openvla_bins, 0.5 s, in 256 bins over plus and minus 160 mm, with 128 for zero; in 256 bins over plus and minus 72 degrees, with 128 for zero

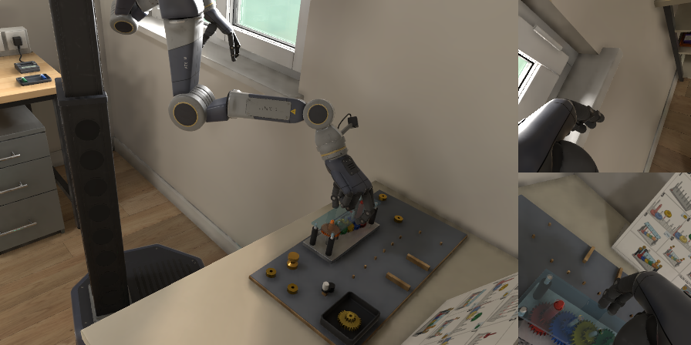R 208 88 998, -7 85 53, 70 42 -58, 54, tips 15 11 124, 23 80 125, 6 80 125, -10 42 56, -22 42 51. L -139 -389 1405, -25 83 50, -97 -18 -19, 96, tips 15 12 123, 21 -106 124, 4 -106 125, -13 -107 122, -28 -104 102. Base. Camera 671, 8 -85 -53

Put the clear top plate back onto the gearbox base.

127 135 133 128 128 128 104 128 128 128 128 128 128 128 128 128 128 128 128 128 128 128 128 128 128 128 128 128 255 128 128 128 128 128 128 128 128 128 128 128 128 128 128 128 128 128 128
